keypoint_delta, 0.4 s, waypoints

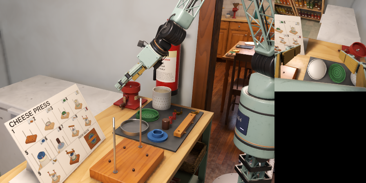R -54 459 1246, -61 76 23, 40 4 92, 163. Base. Camera 1582, 0 38 93, 100 -1 0

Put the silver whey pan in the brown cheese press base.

R538618440457478585549464540 B500500500
